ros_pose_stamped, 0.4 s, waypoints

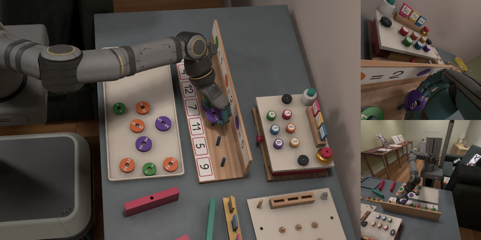R 617 -128 78, 0 0 -100, 59 -81 -1, 37, tips 13 15 104, 18 64 105, 4 65 105. Base. Camera 385 -813 1226, 10 50 -86, 99 -10 6
pose: {position: {x: 0.6173, y: -0.1284, z: 0.0780}, orientation: {x: -0.950, y: -0.311, z: 0.002, w: 0.002}}
gripper: {position: 0.0372}
thumb: {thumb_x: 0.0129, thumb_y: 0.0148, thumb_z: 0.1044}
index: {index_x: 0.0176, index_y: 0.0642, index_z: 0.1049}
middle: {middle_x: 0.0037, middle_y: 0.0650, middle_z: 0.1050}
base: {forward: 0.0000, left: 0.0000, turn_left: 0.000}

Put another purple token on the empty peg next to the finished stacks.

pose: {position: {x: 0.6201, y: -0.1269, z: 0.0737}, orientation: {x: -0.950, y: -0.311, z: -0.001, w: 0.000}}
gripper: {position: 0.0227}
thumb: {thumb_x: 0.0129, thumb_y: 0.0258, thumb_z: 0.1024}
index: {index_x: 0.0171, index_y: 0.0575, index_z: 0.1044}
middle: {middle_x: 0.0038, middle_y: 0.0611, middle_z: 0.1042}
base: {forward: 0.0000, left: -0.0001, turn_left: 0.000}
